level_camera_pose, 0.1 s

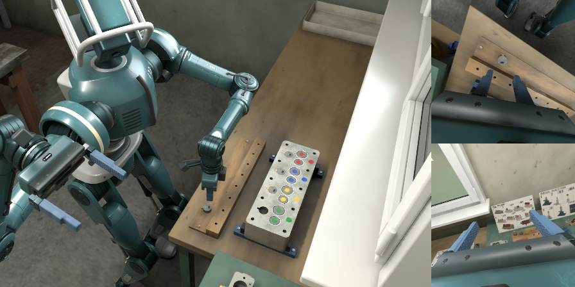R -191 554 410, 85 27 -45, -47 2 -88, 110. L 7 1029 792, 0 100 1, 13 -1 99, 44. Base. Camera 1142, 2 71 70, 100 -2 0
R452638352585527455453502412110 L502757448500600501513499599044 B500500500

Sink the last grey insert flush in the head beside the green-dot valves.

L499766448500600500509500600044
